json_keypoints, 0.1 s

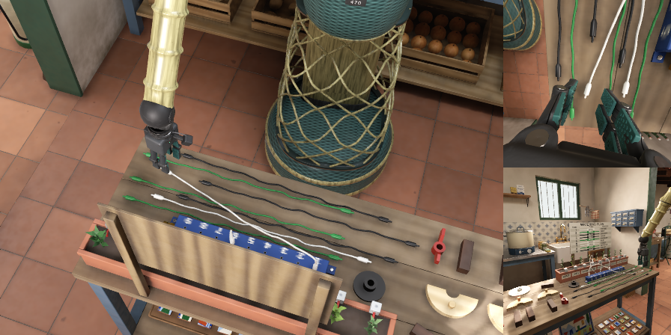R 711 -463 879, -2 -3 -100, 94 -35 0, 44. Base. Camera 1556 -59 2308, -51 -10 -85, -18 98 0
{"arm": {"points": [713.0, -459.3, 998.8, 681.1, -451.5, 879.0, 741.1, -474.1, 878.7]}, "base": [0.0, 0.0, 0.000]}

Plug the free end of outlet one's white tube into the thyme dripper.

{"arm": {"points": [714.2, -455.6, 991.3, 694.1, -452.9, 871.4, 731.5, -467.0, 871.5]}}
